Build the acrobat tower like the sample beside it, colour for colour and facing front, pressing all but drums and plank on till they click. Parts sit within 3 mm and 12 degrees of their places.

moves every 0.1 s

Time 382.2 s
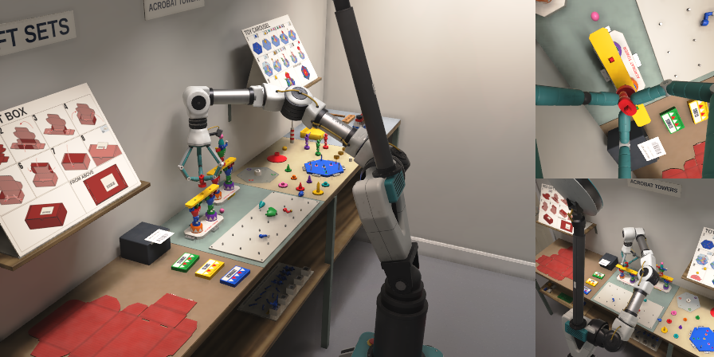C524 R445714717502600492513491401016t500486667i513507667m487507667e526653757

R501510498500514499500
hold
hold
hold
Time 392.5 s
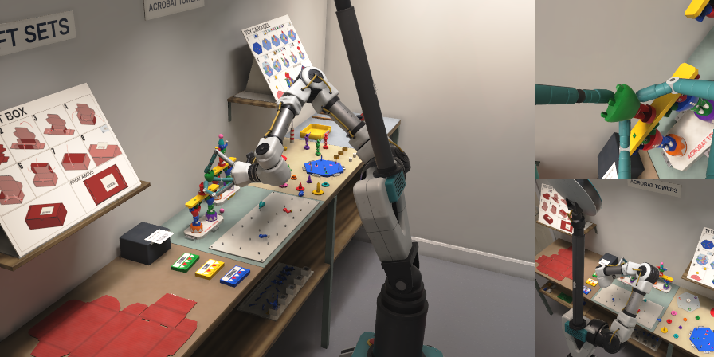C524 R444708720413526543523597489029t500479667i519511667m482510667e537637755

R482495500
hold
hold
hold
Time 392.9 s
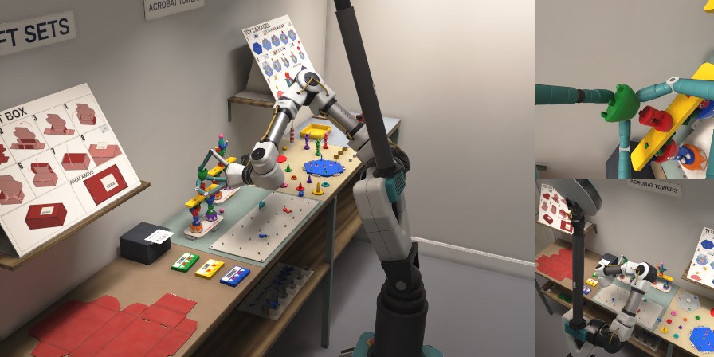C524 R439706720412520543518598490029t500479667i519511667m482510667e534638753

hold
R500500499500498500500
R500501498500497499500
R500502498500496499500
R500502498500496499500
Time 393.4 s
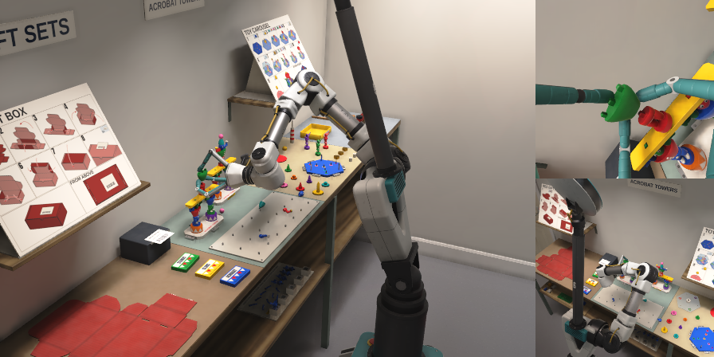C524 R439707720411520541518598491029t500479667i519511667m482510667e535639754

R500504498500496499500e502501504
R500505498500496499500
R500506498
R500506498
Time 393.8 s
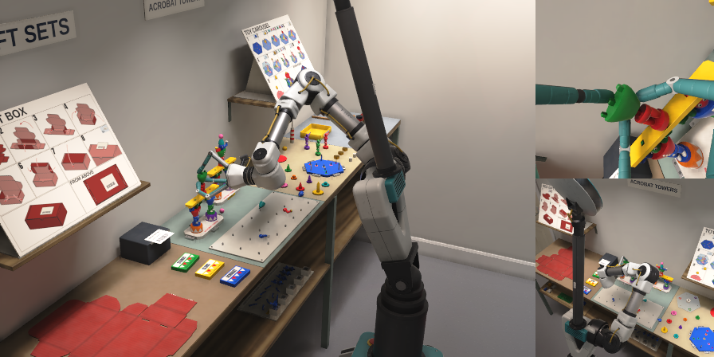C524 R438709719410521538520598491029t500479667i519511667m482510667e536638756

hold
hold
hold
hold
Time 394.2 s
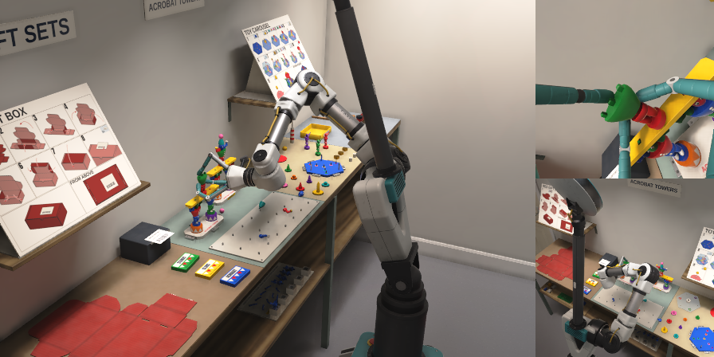C524 R438710719410522537520598491029t500479667i519511667m482510667e535639756

Rt500502499i498498499m503498499
Rt500501500i499499500m501499500
Rt500499500i500501500m499500500
Ri501501500m499501500
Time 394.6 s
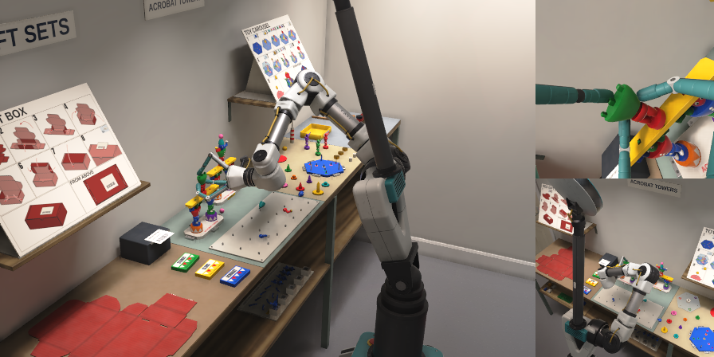C524 R438710719410522537520598491031t500478667i520512667m481511667e535639756

Rt500498500i502501500m498501500
Rt500498500
Rt500498500
hold
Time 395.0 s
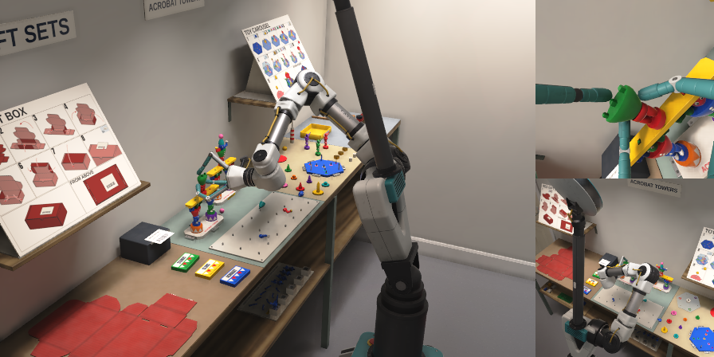C524 R438710719410522537520598491035t500476667i521512667m479512667e535639756

Rt500499500m499501500
R505498497
R509497495
R514496493
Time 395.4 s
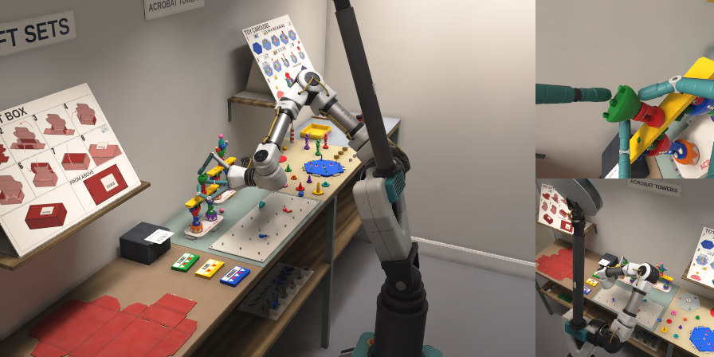C524 R440710719410522537520598492037t500475667i521512667m478513667e535639756

R517495493
R521496493498500499500
R525498496496501497500e509494507
R531502500492501493500
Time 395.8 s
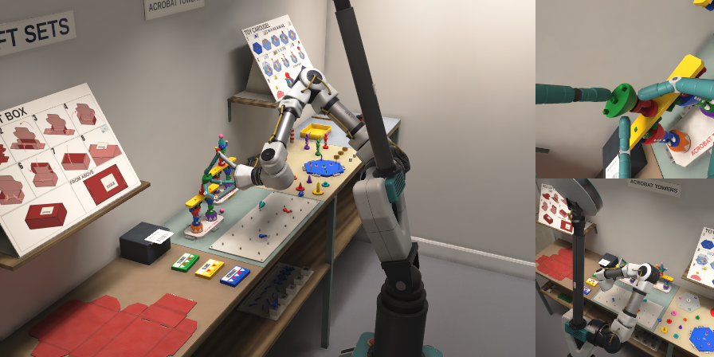C524 R446709717410524537521597489037t500475667i521512667m478513667e537638756

R536506504489502490500t500502501i498499500m502499500
R541509508485503487500t500501500i498499499m502499499
R544512512483504485500t500504498i495497498m505497498e528504541
R544513513482505484500t500501500i499500500m500499500e530506543
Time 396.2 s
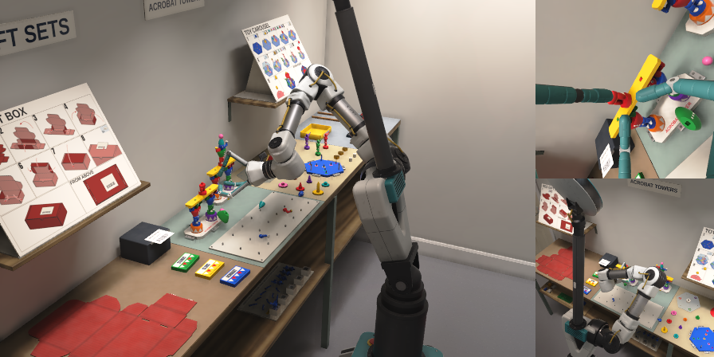C524 R458713720415541535533591474029t500478666i518510666m482511666e543637765

R543514514481506483500t500502500i498499500m502499500e532508544
R542515515481506482500t500500501i501500501m500500501e533512543
R541515516482507482500t500501500i498499500m502499500
R541516516482507482500t500500501i501500501m500500501
